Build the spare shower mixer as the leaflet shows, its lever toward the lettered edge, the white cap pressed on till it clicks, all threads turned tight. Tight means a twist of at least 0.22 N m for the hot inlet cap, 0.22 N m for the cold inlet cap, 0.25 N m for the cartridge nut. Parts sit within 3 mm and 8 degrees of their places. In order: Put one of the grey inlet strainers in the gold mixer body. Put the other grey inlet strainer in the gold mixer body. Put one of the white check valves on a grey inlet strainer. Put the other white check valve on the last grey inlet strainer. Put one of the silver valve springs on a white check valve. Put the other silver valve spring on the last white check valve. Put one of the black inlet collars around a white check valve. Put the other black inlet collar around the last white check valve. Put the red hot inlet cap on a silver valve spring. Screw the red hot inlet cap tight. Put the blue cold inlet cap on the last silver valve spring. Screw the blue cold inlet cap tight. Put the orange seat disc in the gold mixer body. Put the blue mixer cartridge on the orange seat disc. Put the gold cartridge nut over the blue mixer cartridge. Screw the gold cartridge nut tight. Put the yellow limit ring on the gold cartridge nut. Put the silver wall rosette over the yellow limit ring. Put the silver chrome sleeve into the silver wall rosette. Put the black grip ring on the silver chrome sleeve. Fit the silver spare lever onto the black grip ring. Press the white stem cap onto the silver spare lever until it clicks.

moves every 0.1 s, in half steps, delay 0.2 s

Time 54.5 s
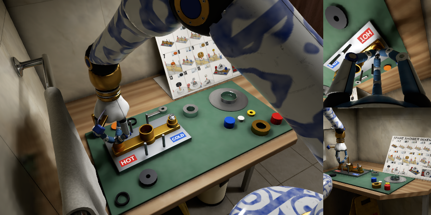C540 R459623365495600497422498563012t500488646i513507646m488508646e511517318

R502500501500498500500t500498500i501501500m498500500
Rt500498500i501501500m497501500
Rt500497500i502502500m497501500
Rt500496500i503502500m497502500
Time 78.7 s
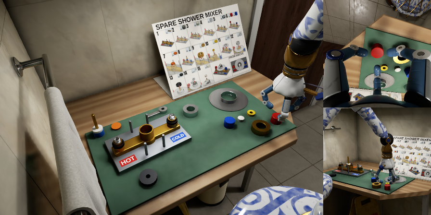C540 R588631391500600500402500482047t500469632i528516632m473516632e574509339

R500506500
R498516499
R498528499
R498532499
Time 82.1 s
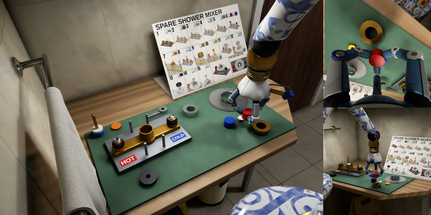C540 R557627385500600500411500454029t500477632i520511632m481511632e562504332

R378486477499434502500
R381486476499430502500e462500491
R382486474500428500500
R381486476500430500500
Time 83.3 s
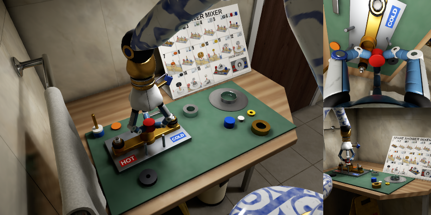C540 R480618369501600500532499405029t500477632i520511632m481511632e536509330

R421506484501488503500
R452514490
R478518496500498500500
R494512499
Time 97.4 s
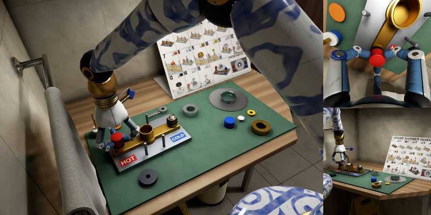C540 R459627364500600500546500411033t500475633i521512633m479512633e521521333

R500500500500556500500t500505497i492495496m507496496
R500500500500582500500i493496496
R500498500500602500500t500505498i492496496m507495496
R500498500500610500500t500506497i491496495m508494495e479494470
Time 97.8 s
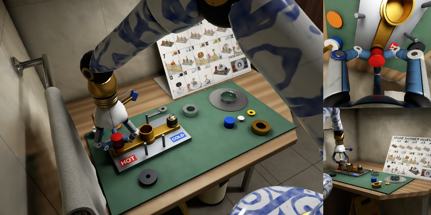C540 R459627364500600500526500404030t500476632i520511632m481512631e520521332

R501498498499612502500t500507497i490496495m509494495
R501498498499612502500
R501500498498612499500
R501500498498612499500
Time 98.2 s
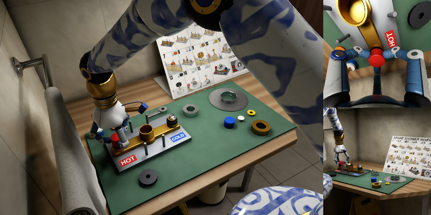C540 R459627364500600500450500414030t500476632i520511632m481511631e516519326

R501500498500612500500
R501500498500612500500
R502500496499612502500e477502469
R502500496499612502500
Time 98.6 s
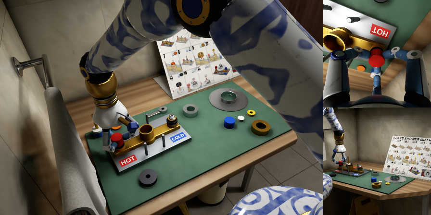C540 R459627365500600500402500480030t500476632i519511632m481512632e512520321

R502500496500610500500
R500500496498612499500
R500500496500612500500
R500500496500612500500
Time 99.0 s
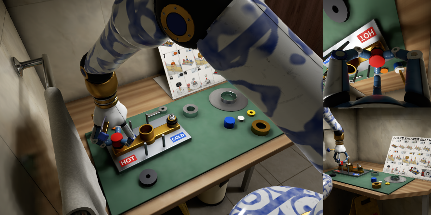C540 R459627365500600500414500550030t500477632i519512632m480512632e507520315

R500500496500612500500
R500500496500612500500
R500500496499612502500
R500502496499612502500t500505497i490495494m509493494e478514472
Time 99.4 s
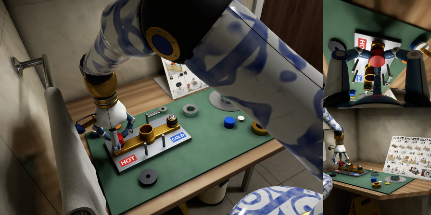C540 R459627365500600500490500599030t500477632i519512632m481512632e503522311

R500502496500612500500
R498500495500610500500
R500502496498608499500
R500502496498600499500
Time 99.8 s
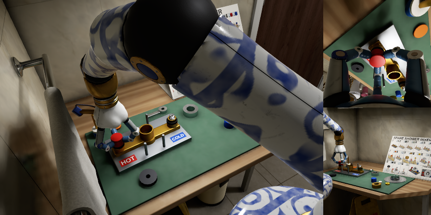C540 R459627365500600500568500574030t500478632i520512632m481512632e499525305

R500502496500586500500t500504498i491496495m506494496
R500502496500554500500t500502499i497499499m502498499
R500500496500518500500t500499500i500501500m499500500
R500500496501472498500t500499500i501501500m499501500
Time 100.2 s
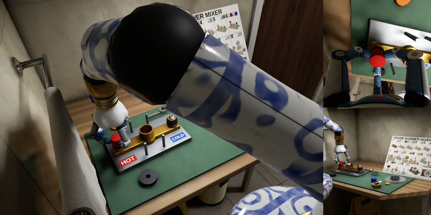C540 R459627365500600500600500509030t500477632i520512632m481512631e496528301

R500502496501432498500t500498500i501501500m498501500
R499502497500406500500t500498500i501501500m498502500e511490514
R500500500500392500500t500496500i503500500m496502500
R500500500500386500500t500496501m496502501
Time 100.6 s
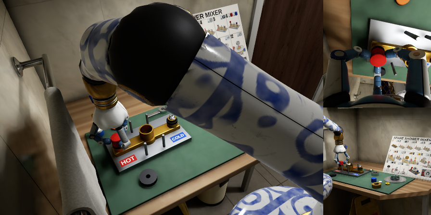C540 R459627364500600500597500523034t500476632i523515633m480513632e496527302

R502498501500388500500i503500500m496501501
R502500501500388500500i501500500
R499498502500388500500t500499500
R499498502501388498500
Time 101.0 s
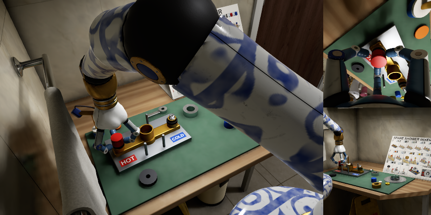C540 R459627364500600500549500587041t500472632i525515633m476515632e500524306

R500498500500390500500
R500500500500388500500
R502500501500388500500e515492520
R500498500500390500500
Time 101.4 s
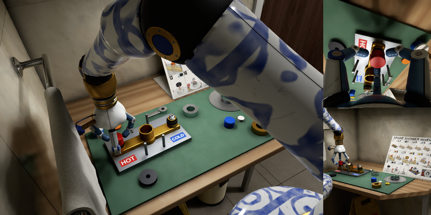C540 R459627364500600500469500595043t500471632i526515633m475515633e504522312

R500498500500388500500
R501500503500388500500
R502500501500390500500
R500500500500388500500
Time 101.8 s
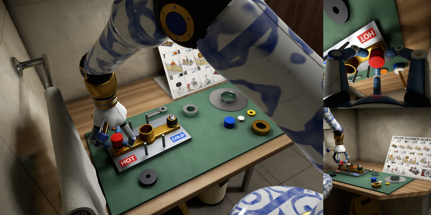C540 R459627364500600500413500549043t500471632i526515633m475515633e508520317

R500498500503388499500
R500500500503390499500
R501500498500390500500
R502500501500388500500
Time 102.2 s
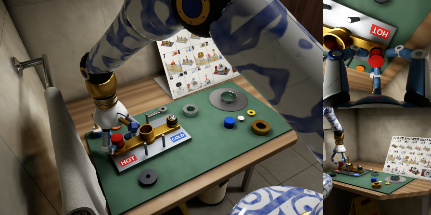C540 R459627364500600500409500458043t500471632i526515633m475515633e512519323

R502498501500388500500e516504521
R500498500501390498500
R500500500501392498500t500504500i497499500m502498500
R500500500500404500500t500506500i495498500m504497500
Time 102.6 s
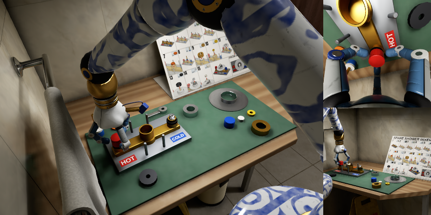C540 R459627364500600500470500405043t500471632i526515633m475515633e517520328

R502500501500422500500
R500500500500456500500t500504500i495497500m504498500
R500500500500486500500t500498500i496497500m504498500
Rt500499499i499499499m502499499
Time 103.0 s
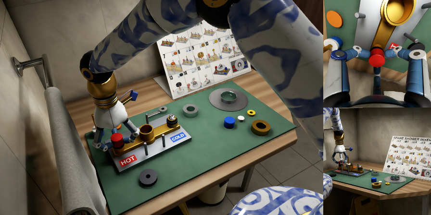C540 R459627364500600500540500408035t500475633i522513633m478513633e520521332

Rt500502498i495497497m505497497
R500500500500504500500t500507497i491495494m509495494
R500500500499528502500t500509496i488493492m512493492
R500498500499556502500
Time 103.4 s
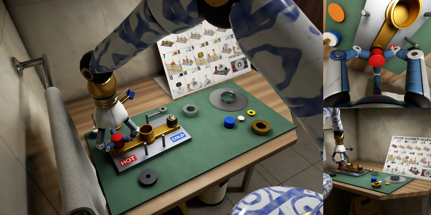C540 R459627364500600500546500411032t500475632i520512633m480511632e520521333

R500498500500582500500i488494493
R500498500500602500500
R500498500500610500500
R501498498500612500500
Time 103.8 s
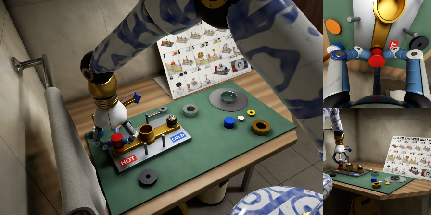C540 R459627364500600500510500400029t500477632i520510632m481511631e519520331

R501498498499612502500e478496472
R501498498497612501500
R501498498497612501500
R501498498500612500500
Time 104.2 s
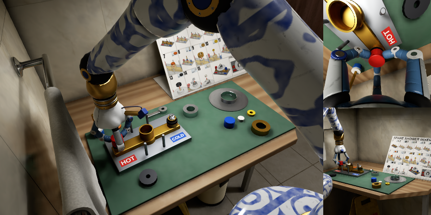C540 R459627364500600500433500426029t500477632i519510632m481511631e514519325

R502498496500612500500
R502500496500610500500
R502500496499610502500
R502500496499612502500e478504472
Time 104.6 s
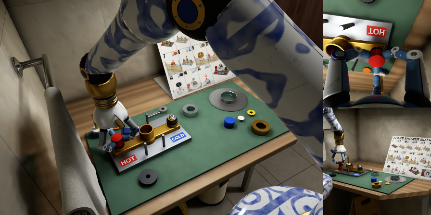C540 R459627365500600500400500501029t500477632i519511632m481511632e510520320

R502500496498612499500
R500500496498612499500
R500500496500610500500
R500500496500608500500
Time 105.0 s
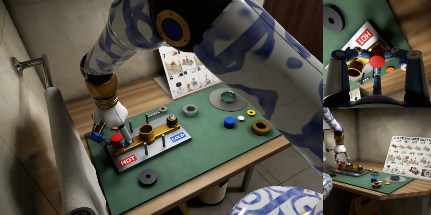C540 R459627365500600500434500575029t500477631i519511632m481511632e506521314

R500500496500588500500
R500500496500568500500
R500500496500558500500
R500500496500556500500
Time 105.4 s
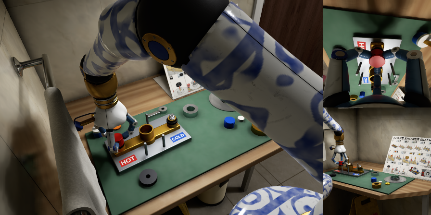C540 R459627365500600500504500600029t500477631i519511632m481512632e502523310

R500500496500554500500e487508481
R500500496500554500500i487495492
R498500495500556500500
R498500495500556500500
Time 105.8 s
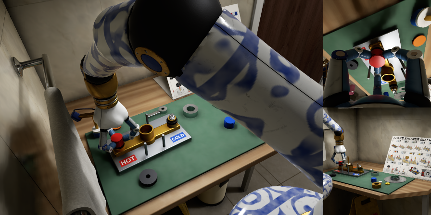C540 R459627365500600500545500589029t500478631i520510632m482512631e500524307

R500500496500556500500i486497492m509489493
R500500496500554500500
R500502496498540499500i484499492m507487493
R500502496498528499500
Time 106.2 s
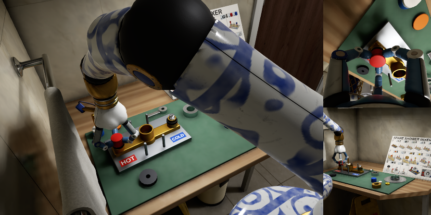C540 R459627365500600500577500564029t500478631i522509632m483515631e498526304

R500500500500488500500i482502492m506484493
hold
hold
R502500496
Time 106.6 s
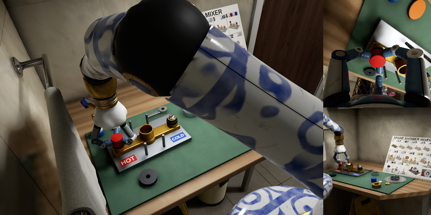C540 R459627365500600500585500552030t500478631i522508632m483516631e497526304

Rt500506496i483503492m506484493
Rt500503498i493499496m505494497
R502500496500498500500t500501500i499500500m501500500
R502500496500496500500t500499500i502499500m499501500
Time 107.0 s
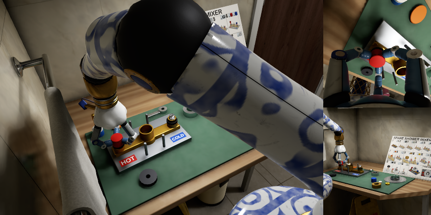C540 R459627365500600500583500556029t500477631i520510632m482515632e498526304

R501500498500496500500t500498500i502500500m498501500
R501494498t500498500i501501500m497501500
R501480498500504500500t500497500i502501500m497501500
R504464500t500496500i504504499m495501500
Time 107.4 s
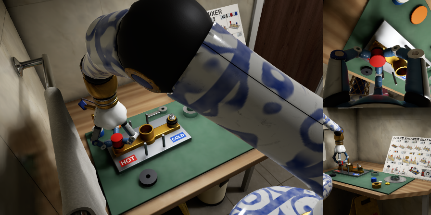C540 R459627365500600500582500557033t500476632i523509632m481516632e498526304

R510452503t500496501i503505500m495499501
R527450509500494500500t500496501i503505500m495499501
R553460514500486500500t500497501m496499501
R578476522500472500500m497500500
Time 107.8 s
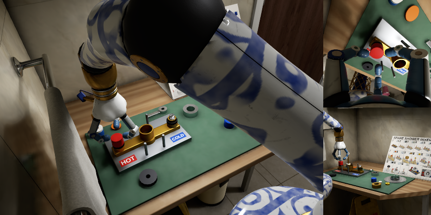C540 R460619365499600500583500556042t500471632i526513632m476516632e500522303

R597490529501456498500
R609502532501442498500t500499500
R612512534501430498500
R611516533499422497500e549476537
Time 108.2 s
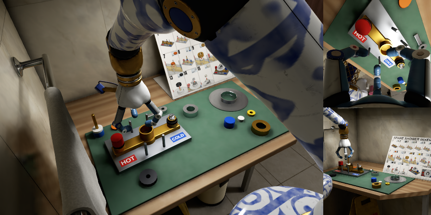C540 R478615370499600501566500575047t500469633i527515632m473516633e509513305

R610518530499416497500e548482539
R611520531501412498500
R613520532501410498500
R611520531501414498500
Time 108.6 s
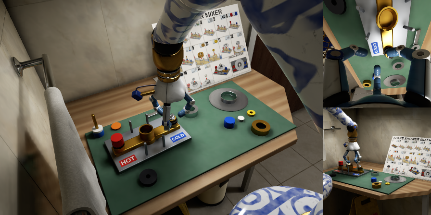C540 R502618377499600500512500599047t500468633i527515632m473516633e520507313

R610520530501420498500
R611520531501430498500
R609520532501442498500
R600524528501456498500
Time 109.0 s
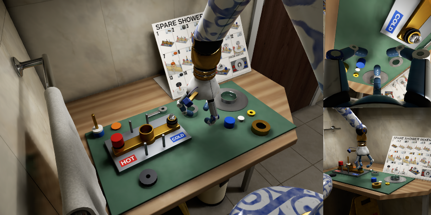C540 R526623384499600500453499588047t500468633i527515632m473516633e533505323

R583528522501472498500
R558530517501486498500
R529528509
R510518503500498500500
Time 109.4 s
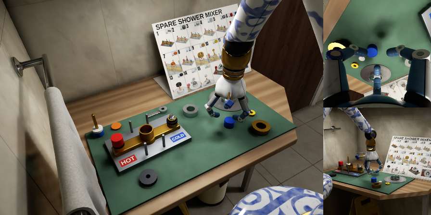C540 R546629389500600500430499571047t500468633i527515632m473516633e544506332

R503508499
hold
R498500499
hold
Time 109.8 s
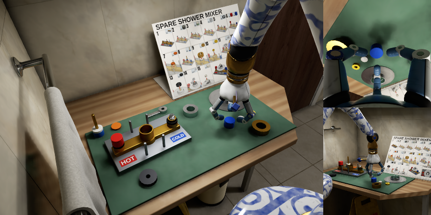C540 R548632390500600500428499570047t500468633i527515632m473516633e546509335

hold
R503506499
R504512500
R504524500
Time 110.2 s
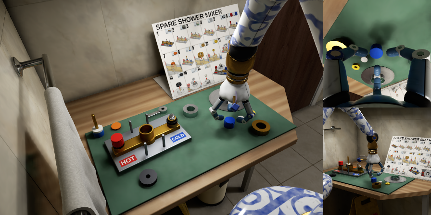C540 R548632390500600500429499570047t500468633i527515632m473516633e546509335

R502532501
R500530500
R500518500
R501508498
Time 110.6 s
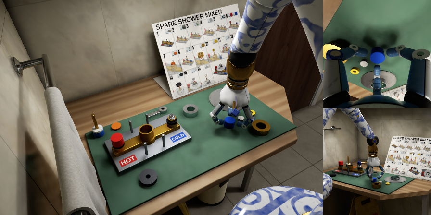C540 R548638390500600500429500570047t500468633i527515632m473516633e546511338

hold
hold
Rt500502500i498499500m502498500
Rt500508500i493496500m507496500
Rt500511500i490495500m510494500
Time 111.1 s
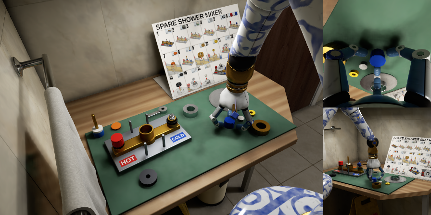C540 R549639390500600500429500570047t500468633i527515632m473516633e546512339

R500500500498500499500t500506500i494497500m504498500
Rt500504500i495498500m505497500
Rt500500499i498499498m503499498
Rt500503497i494496496m507496496
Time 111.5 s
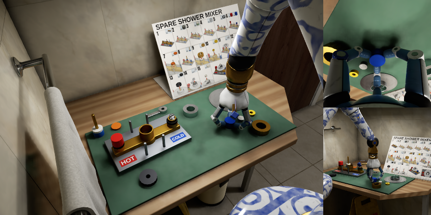C540 R549639390500600500429500570031t500477633i521512633m479512633e546513339

Rt500506495i490494493m511494493
Rt500507496i489494494
hold
hold
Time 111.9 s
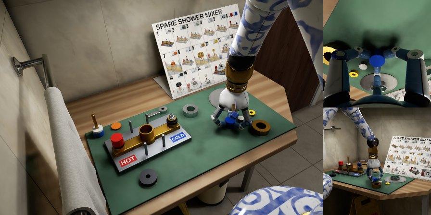C540 R549639390500600500429500570029t500477631i520511632m481511632e545513340

R500490500i490495495
R496480500500498500500
R480468499500486500500
R461462497500468500500
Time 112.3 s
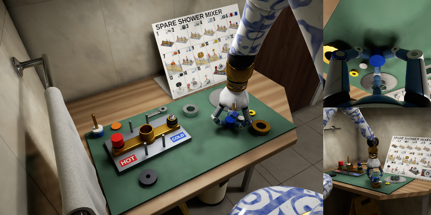C540 R548638390500600500428500570029t500477632i520511632m481511632e546512339

R446462496500442500500e488482474
R439468497500418500500
R441474498501406498500
R445478498501404498500
